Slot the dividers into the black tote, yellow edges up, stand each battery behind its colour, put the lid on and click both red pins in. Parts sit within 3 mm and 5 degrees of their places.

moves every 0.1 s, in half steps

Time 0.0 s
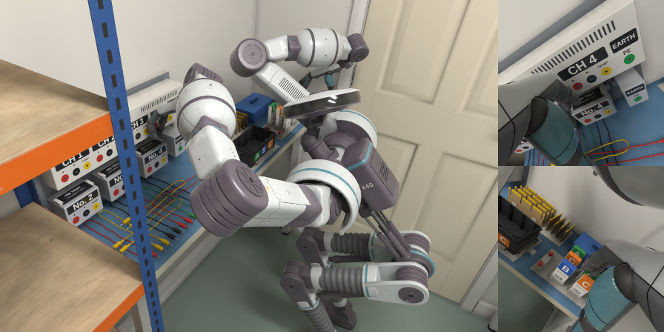C536 R582667611501600500408501539119t521486652i530630654m506630655e506615569 L450659501501600500592499461119t521513652i530370654m506370654e499616378

hold
Rt500503501i500497501m500496500 L520500500
Rt500507501i500493501m500493500 L550500501
Rt500510501i500490501m500490500 L579500502
Rt500511501i500489500m500489500 L593500501
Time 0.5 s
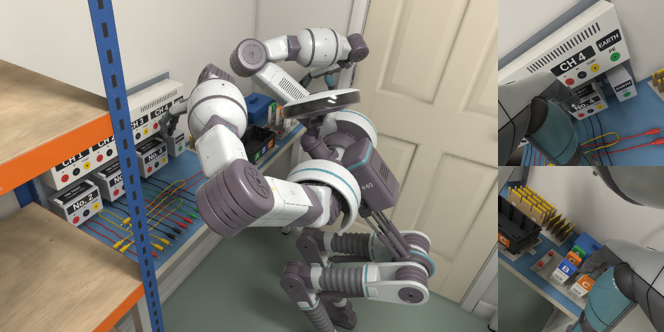C536 R582667611501600500408501539106t522495653i530620655m506622654e506615569 L461659501500600500592500461119t521513652i530370654m506370654e502615377

Rt500510500i500490500m500489500 L597500501
Rt500511500i500490500m500489500 L597500503e526484496
Rt500510500i500490500m500489500 L593500503
Rt500510500i500489500m500489500 L583502502
Rt500511500i500489500m500489500 L558502500
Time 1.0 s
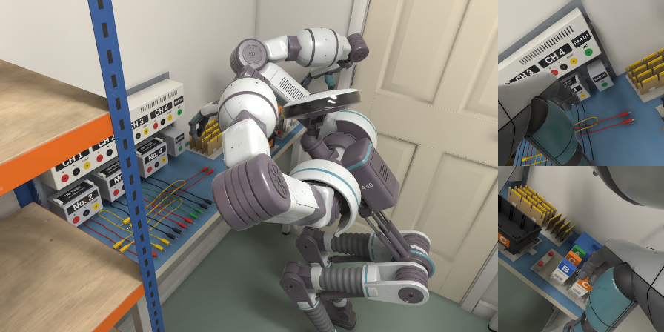C536 R582667611501600500408501539074t521510654i530604655m506605654e506615569 L484659502500600500592501461119t521514652i530370654m506370654e510610375

Rt500510500i500489500m500488500
Rt500509500i500489500m500488500 L504500500
Rt500509500i500489500m500488500
Rt500509500i500489500m500489500
Rt500509500i500489500m500489500
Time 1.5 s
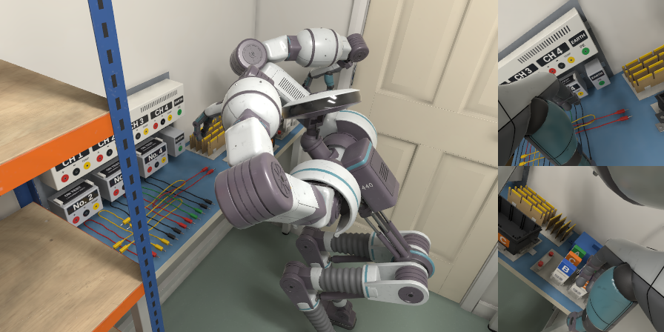C536 R582667611501600500408501539043t521524654i530587655m506587655e506615569 L486659502500600500592500461119t521514652i530370654m506370654e511609376

Rt500510500i500489500m500489500 B499501500
Rt500511500m500489500 B498504501
Rt500511500i500493500m500495500 B497508502
Rt500502499i500497499 B495513503
Rt501512496i500488497m500495498 B493517504
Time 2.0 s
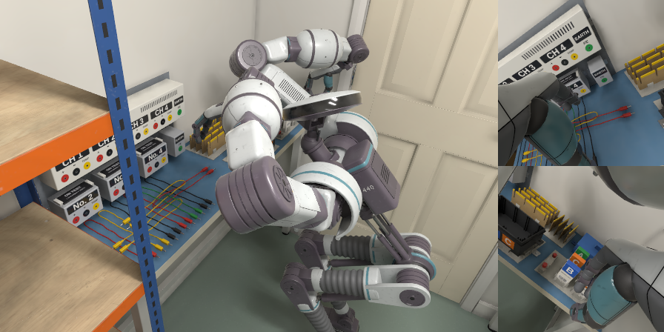C536 R581668607501600500407501538020t522536653i530576654m506576655e506615565 L486659498501600500592499462119t521514652i530370654m506370654e511609372

Rt500502500i500498500m500498500 B492520504
Rt500502501 B491523505
Rt499499502 B489527506
Rt500505499i500497499m500498499 B488530507
Rt500502500i500501500m500501500 B487532507
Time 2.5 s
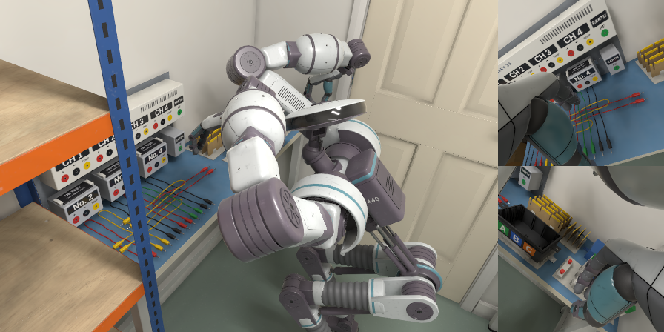C536 R579667592501600500407501536010t522542653i530572654m506573654e504615549 L486659480501600500593499464119t521514652i530370654m506370654e514609356

Ri500501500m500501500 B486534507
B485536508
B485538508
B484539509
B484540509
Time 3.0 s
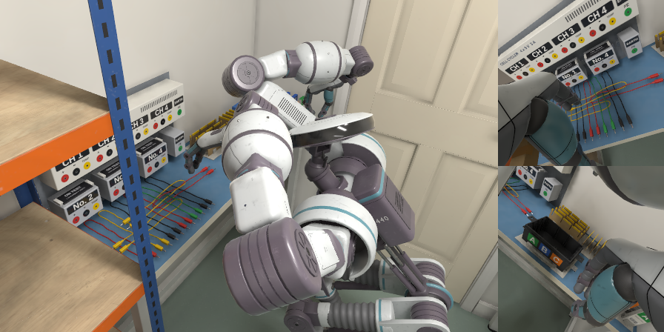C536 R576667570501600500406501533013t521542653i530574655m506575654e503615525 L486659455501600500594499467119t521514652i530370654m506370654e517609333

B483540509
B483540508
B484539508
B485539509
B485537509
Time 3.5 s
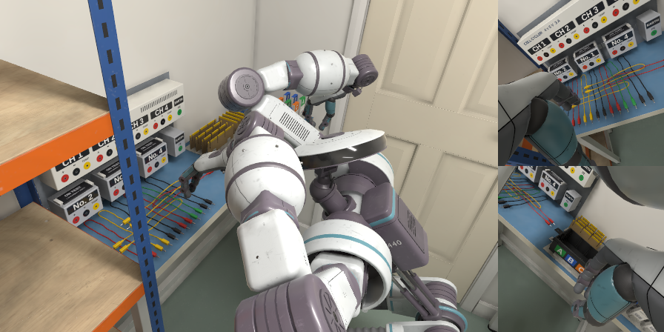C536 R573667546501600500405501530013t521542653i530574655m506575654e501615499 L487659429501600500595500470119t521514652i530370654m506370654e522609307

B485536508
B486533507
B487531506
B489528506
B490525506
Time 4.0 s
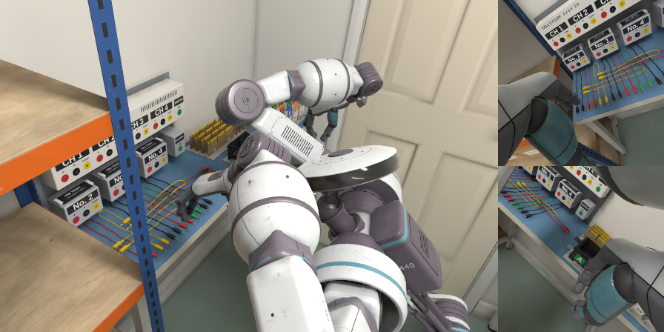C536 R572667527501600500404501528013t521542653i530574655m506575654e501615478 L488659408501600500596500472119t521514652i530370654m506370654e527609286

B491522505
B492519504
B494515503
B496511503
B498506502
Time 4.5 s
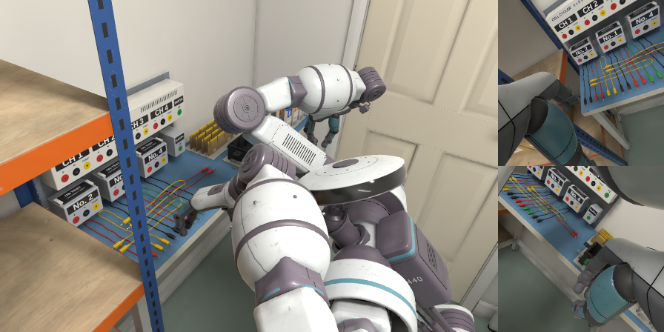C536 R571667518501600500404501527013t521542653i530574655m506575654e501615466 L489659397500600500596500473119t521514652i530370654m506370654e530609275

hold
hold
hold
hold
hold
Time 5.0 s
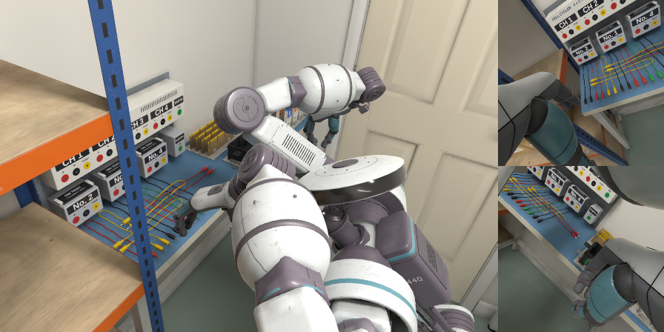C536 R571667518501600500404501527013t521542653i530574655m506575654e501615466 L489659397501600500596500473119t521514652i530370654m506370654e530609275

hold
R500496500 L500496500
R502490500e502492500 L502490500e514482501
R502482500e504482498 L502482500e524466502
R504476500e506476495 L504474500e526456501
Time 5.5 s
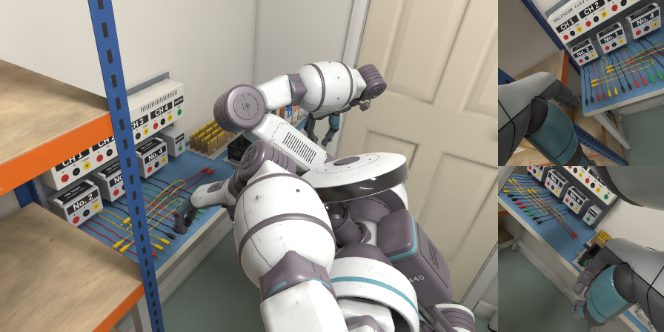C536 R571665518501600500404501527013t521542653i530574655m506575654e501613465 L489656397501600500596499473119t521514652i530370654m506370654e532606275

R502470500e505472493 L504470500e522454502
R500464500e505466491 L500462500e524446502
R500458500e507462489 L500456500e526440503
R502452500e509460489 L502450500e526440503
R502446500500500502500e509458489 L502446500500500502500e526440503
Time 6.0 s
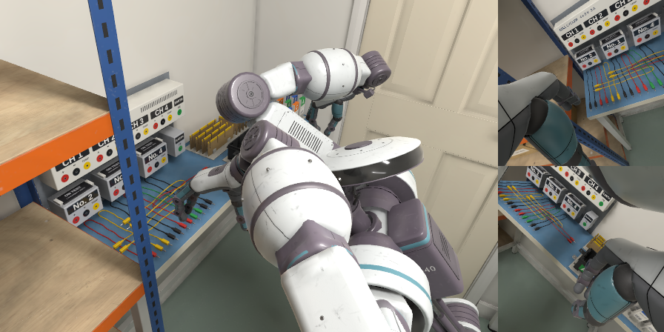C536 R572653518501600500404501527013t521542653i530574655m506575654e503605463 L490645397501600500596499473119t521514652i530370654m506370654e539592276

R500450500e509460489 L500450500e522442504
R500458500e507462489 L500456500e518444502
R500462500e505464489 L500460500e516446502
R500460500e505464489 L500460500e516446502
R500458500e505464489 L500460500e514448503
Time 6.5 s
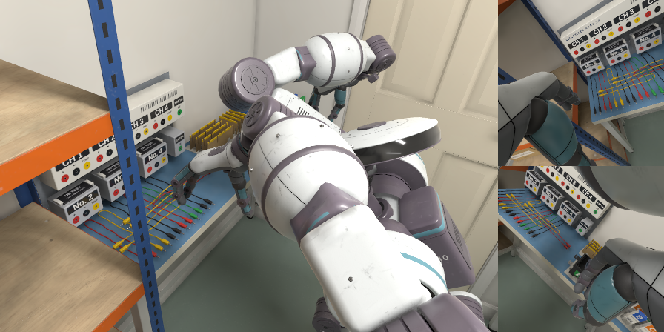C536 R571642518500600500404500527013t521542653i530574655m506575654e505594460 L490633397500600500596500473119t521514652i530370654m506370654e544577277

R500456500e505464489 L500458500e514448503
R500460500e505464489 L500460500e514448503
R500462500e505464489 L500462500e512450503
R500460500e505464489 L500458500e512450503
R500458500e505462491 L500458500e512450503
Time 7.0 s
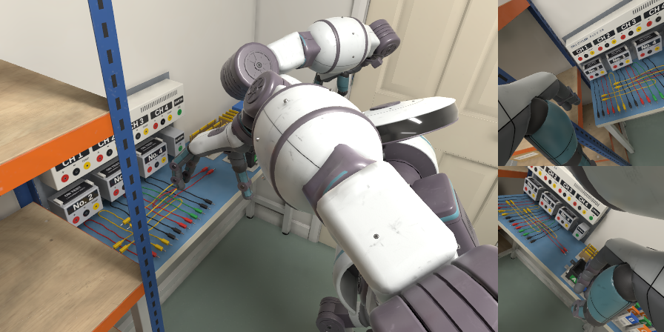C536 R571631517500600500404500527013t521542653i530574655m506575654e507585458 L490622397500600500596500473119t521514652i530370654m506370654e547564278

R500456500e507462491 L500456500e512450503
R500458500e505464491 L500458500e512452503
R500458500e505464491 L498458500e512452503
R500460500e505462491 L498460500e510452503
R500460500e505462491 L500460500e510452503
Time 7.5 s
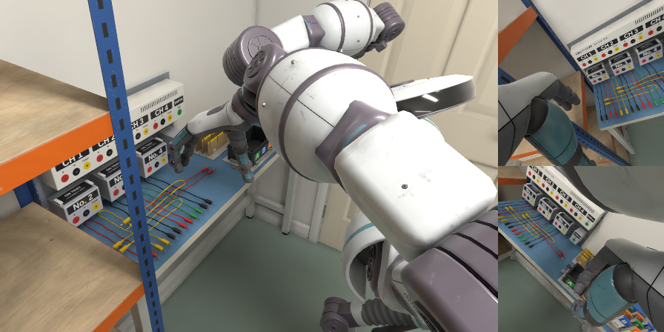C536 R571620517500600500404500527013t521542653i530574655m506575654e508575455 L490611397500600500596500473119t521514652i530370654m506370654e550551279

R500456500e505462491 L500456500e510452503
R500456500e505462491 L500456500e510454503
R500458500e505462491 L500458500e510454503
R500460500e505464491 L500460500e510454503
R500460500e505464493 L500458500e510454503
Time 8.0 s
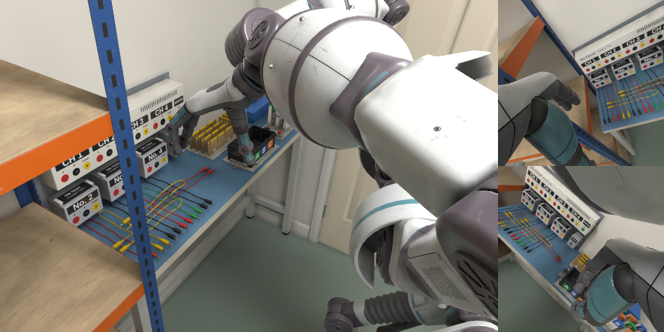C536 R571609517500600500404500527013t521542653i530574655m506575654e510565453 L490600397500600500596500473119t521514652i530370654m506370654e553539280

R500460500e505464493 L500460500e508454503
R500456500e505462493 L500456500e510454503
R500456500e505462493 L500456500e510454503
R500456500e505462493 L500454500e510454503
R500458500e505462493 L500458500e510454503
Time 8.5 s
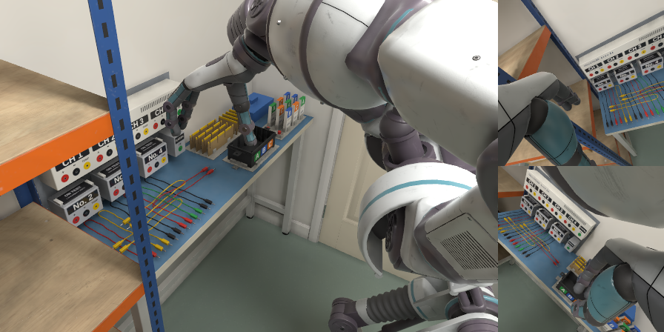C536 R571598517500600500404500527013t521542653i530574655m506575654e511555452 L490589397500600500596500473119t521514652i530370654m506370654e556527281

R500458500e505462493 L500458500e510454503
R500460500e505462493 L500460500e510452503
R500456500e505460493 L500454500e512450503
R500454500e507460493 L500454500e513448505
R502456500e507460493 L502458500e513448505
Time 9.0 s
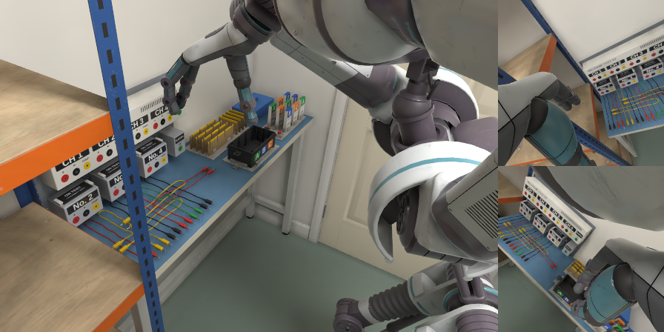C536 R571586517500600500404500526013t521542653i530574655m506575654e512545450 L490577397500600500596500473119t521514652i530370654m506370654e558514282

R502458500e507462493 L502458500e512448503
R500460500e507462493 L500458500e512448503
R500458500e507462491 L500456500e513446505
R500456500e509462491 L500456500e515444507
R500456500e509464491 L500456500e515444507
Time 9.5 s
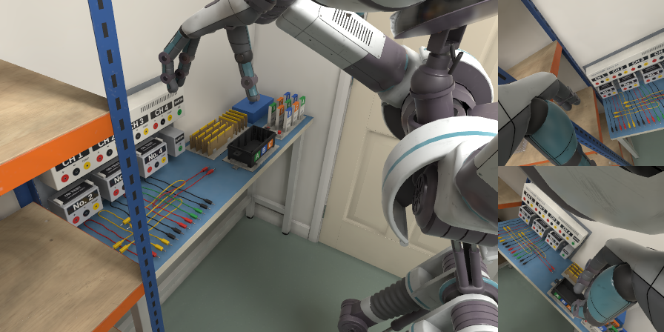C536 R571575517500600500404500526013t521542653i530574655m506575654e514535448 L490566397500600500596500473119t521514652i530370654m506370654e562500283

R500460500e509468491 L500460500e513444507
R500466500e509470489 L500466500e513442509
R500472500e511470485 L498474500e513442511
R498480500e509480487 L498482500e509456509
R498488500e505492491 L498490500e505474508
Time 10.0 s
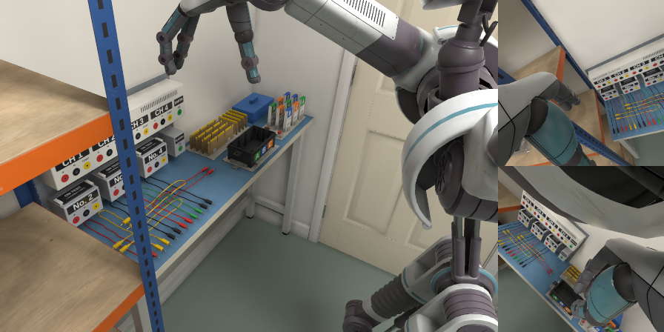C536 R571568517500600500404500526013t521542653i530574655m506575654e517528445 L490559397500600500596500473119t521514652i530370654m506370654e565486286

R496496500500500498500 L496498500500500498500e500490504
L496498500e500496502
R498498500
hold
hold
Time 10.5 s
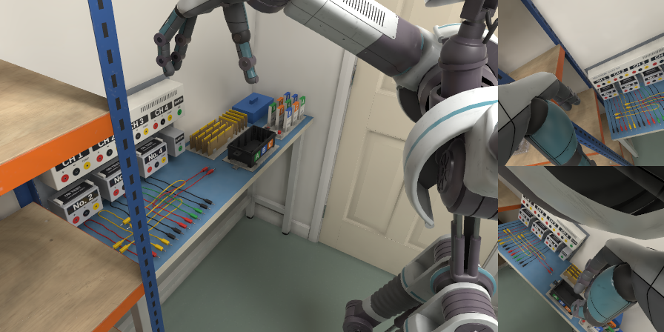C536 R570568518501600500404501526013t521542653i530574655m506575654e517529444 L489559397501600500596499473119t521514652i530370654m506370654e564484287

hold
hold
R500498502
R502500502500500498500
R504502504500502496500
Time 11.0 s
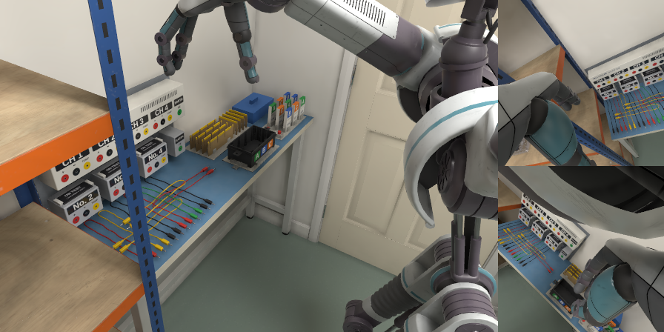C536 R571568518502600500404502527013t521542653i530574655m506575654e517529444 L489559397501600500596499473119t521514652i530370654m506370654e564484287

R506504503499502494500
R508504503499502494500
R511506505499502492500e493514513
R513506507499502488500e490522517
R513508509499502486500e488526517
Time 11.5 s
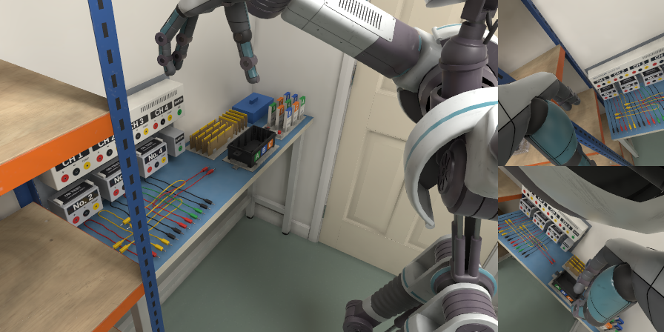C536 R574569519510600499405510528013t521542653i530574655m506575654e515532447 L489559397501600500596500473119t521514652i530370654m506370654e564485287

R515508509499504486500e490524517
R519510508498504484500
R521510510498504480500
R523510510498504478500e488536521
R525510510498506478500e486540523 L500500500
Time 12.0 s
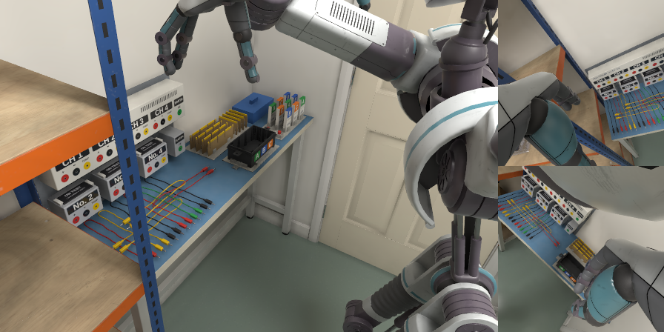C536 R580572522526597497409525532013t521542653i530574655m506575654e512539451 L489559397500600500596500473119t521514652i530370654m506370654e564484287

R525508510498506476500e488542525
R527506509496504474500e486544525
R529506511495504472500e487548527
R531504511497506470500e487554527
R533502509497506468500e489556527
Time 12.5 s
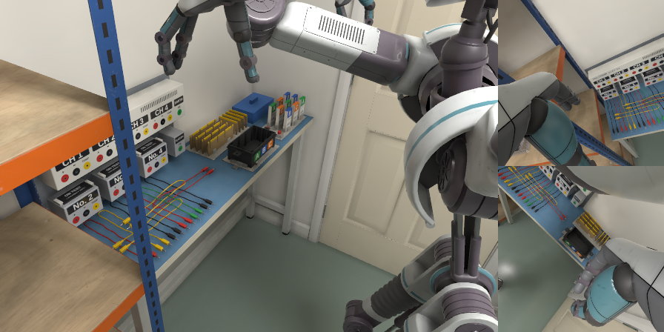C536 R588573524548587493419547535013t521542653i530574655m506575654e508551458 L489559397500600500596500473119t521514652i530370654m506370654e565484287

R535500509497506468500e489558527
R535494509497506466500e491560529
R535492507497508464500e493566531
R535488507494508460500e493572531
R533484505494508460500e497572532
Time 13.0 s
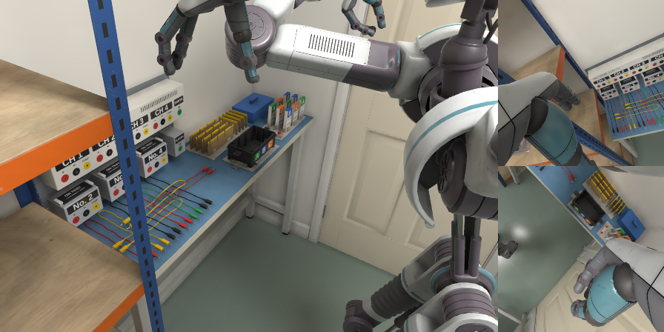C536 R599570526572567486441571538013t521542653i530574655m506575654e506567466 L489559397500600500596500473119t521514652i530370654m506370654e564484287

R533480505494508458500e499576532
R530476501494508458500e503580534
R528470501494508456500e505584536
R524466500494510454500e510586537
R522462500496512454500e514588541
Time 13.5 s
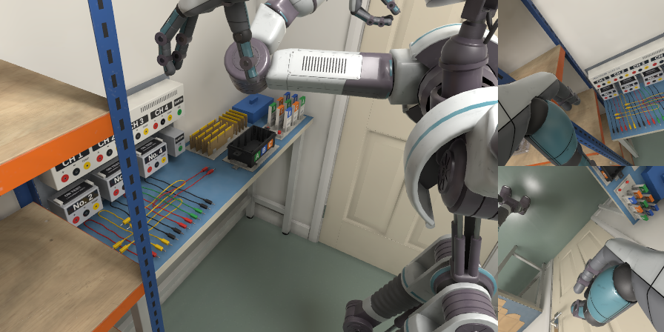C536 R607561526591535477475589538013t521542653i530574655m506575654e507588475 L489559397500600500596500473119t521514652i530370654m506370654e564484287

R516456498496514454500e521588546
R514454497493516452500e527592552
R510452495493518450500e534596557
R505450493495520450500e542594562
R497448490497522452500e551592567
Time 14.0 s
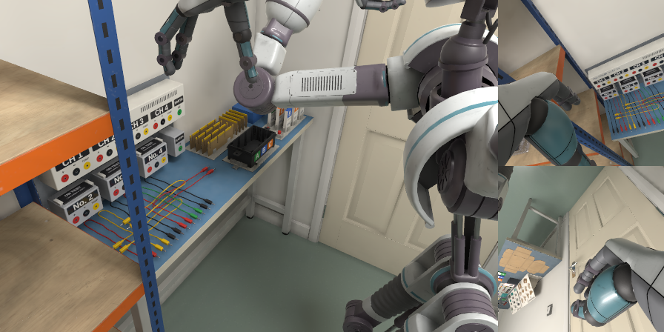C536 R609547524592494462520591535013t521542653i530574655m506575654e514611489 L489559397500600500596500473119t521514652i530370654m506370654e564484287

R491448487499526452500e559592573
R483448486501528450500e568590576
R474448484501530450500e578588579
R464450483501530450500e586582580
R456454482503530449500e594576577
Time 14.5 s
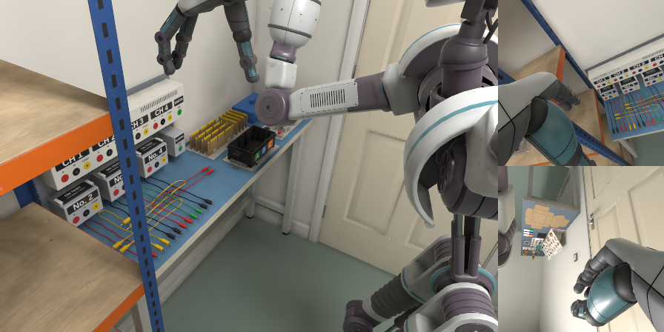C536 R601532519570459441565572526013t521542653i530574655m506575654e532633508 L489559397500600500596500473119t521514652i530370654m506370654e565484286

R444460483505530447500e600572575
R432468482505532447500e605564572
R422476483505532449500e609558572
R414486484507532449500e615548569
R408496485509532449500e619540567
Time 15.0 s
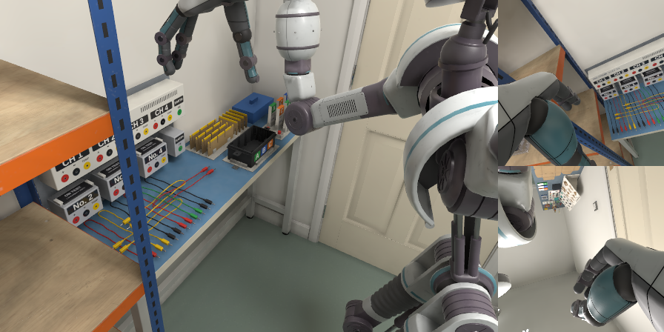C536 R580525513528440425594534508013t521542653i530574655m506575654e558648526 L489559397500600500596500473119t521514652i530370654m506370654e564485287

R400508488511532447500e623532562
R397520490511530447500e622524560
R393534492513530448500e624514558
R393548496513530448500e624506554
R396556500513530447500e621498549
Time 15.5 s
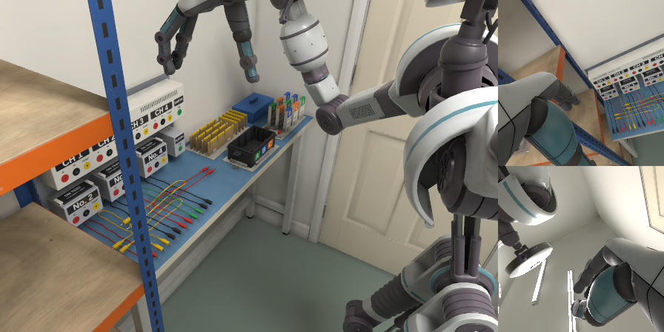C536 R550533511480447418598489484013t521542653i530574655m506575654e588653541 L489559397500600500596500473119t521514652i530370654m506370654e565485286

R402566503511528447500e616494541
R412568507509526449500e610490534
R421568512505524451500e601490526
R429566513499522452500e592492519
R439562514495520452500e586496514
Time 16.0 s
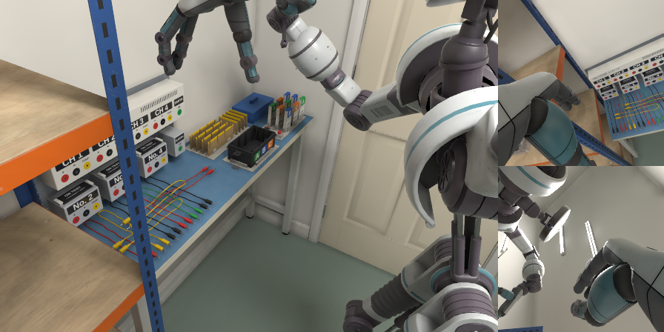C536 R527552513445468423579449464013t521542653i530574655m506575654e614652549 L489559397501600500596500473119t521514652i530370654m506370654e564484287

R447554515489520453500
R452550519486520455500
R458546520482518458500
R462544522480518460500
R464546524478518462500
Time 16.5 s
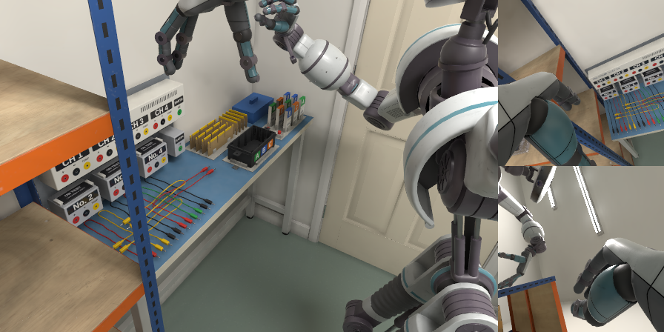C536 R514566519424484437547419464013t521542653i530574655m506575654e632652550 L489559397500600500596500473119t521514652i530370654m506370654e564485286

R466548525478518464500e559504488
R470548527478518464500e557504486
R474550527478518464500
R477552530479520466500
R477552532479520470500
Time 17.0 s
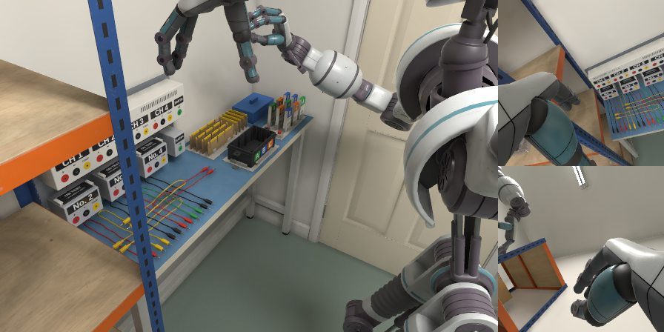C536 R506580527412500452513404476013t521542653i530574655m506575654e647651548 L489559397501600500596499473119t521514652i530370654m506370654e564484287

R479552536477520472500
R482552540477522472500
R486552546477524472500
R489552547479526474500
R491554551480526476500
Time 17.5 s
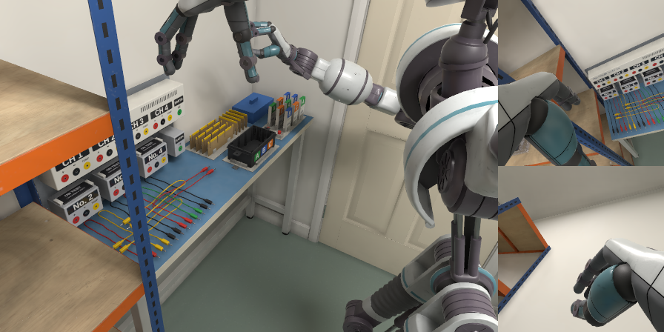C536 R501595539406514469486401496013t521542653i530574655m506575654e659650545 L489559397501600500596500473119t521514652i530370654m506370654e564484287

R495556555480528476500
R500558558480528476500
R504556558482528478500
R505554556484528479500
R509556551484526479500
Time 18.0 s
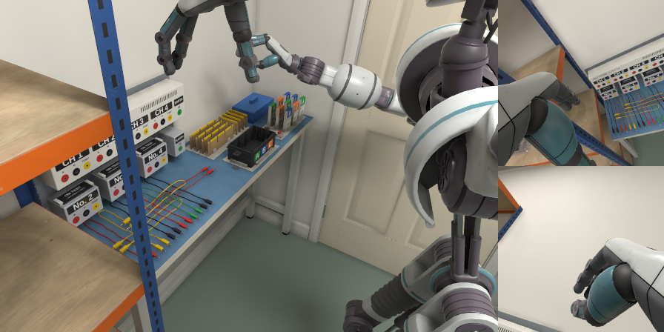C536 R502611555405530488468407518013t521542653i530574655m506575654e668648543 L489559397501600500596500473119t521514652i530370654m506370654e564484287

R513554549486524479500
R514554545486522479500
R516550541488522481500
R518548536490520481500e521494492
R517546532490518483500e519496492
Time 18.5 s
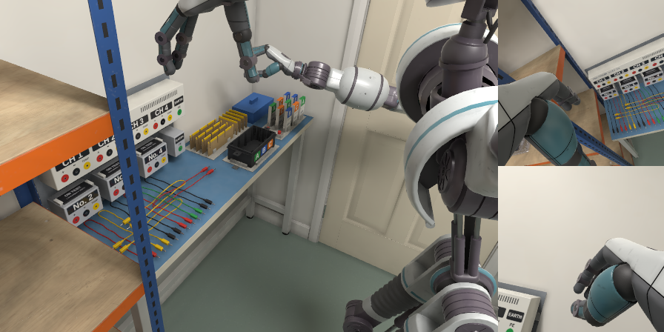C536 R506625567411545501458417535013t521542653i530574655m506575654e675645541 L489559397500600500596500473119t521514652i530370654m506370654e564484287

R519544528490516483500e518494494
R519542526492514485500e518494494
R518536524495512486500e516492496
R518532520495512488500
R516530517495510488500
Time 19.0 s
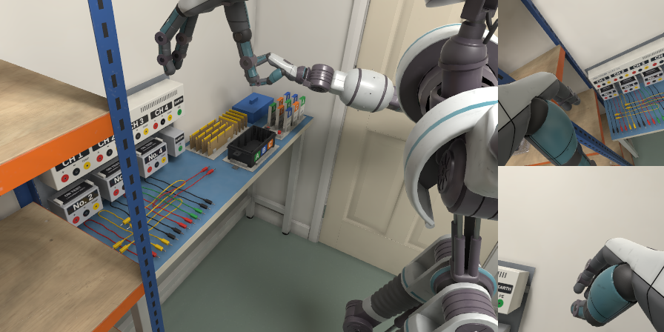C536 R511636573418556507453425546013t521542653i530574655m506575654e680643540 L489559397500600500596500473119t521514652i530370654m506370654e564484287

R513524513495508490500
R511520511497506492500
R509516509497506494500
R507510507497504494500
R504506504
